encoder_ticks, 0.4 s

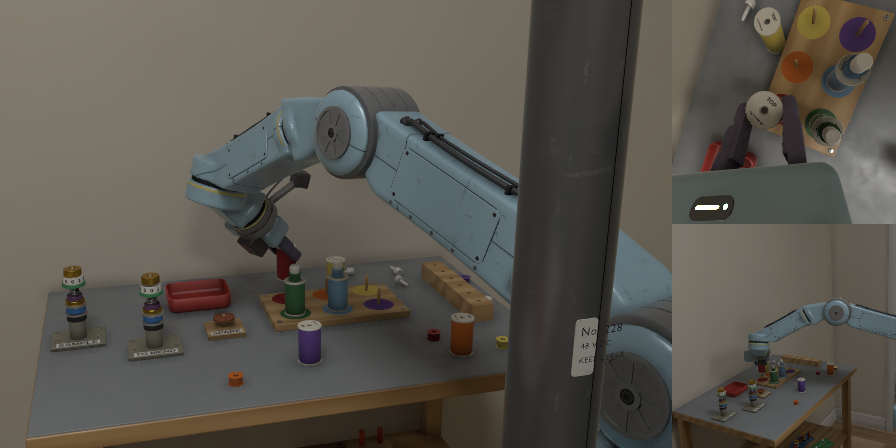R joints -20 65 6 52 -79 82 -96, 764 147 895, 34 -62 -71, -87 -49 1, 31. Torso joints 496. Base. Camera -416 413 1297, 92 -27 -28, -28 -96 0
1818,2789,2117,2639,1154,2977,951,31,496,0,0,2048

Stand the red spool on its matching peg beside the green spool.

1817,2811,2115,2641,1154,2957,977,27,496,0,0,2048
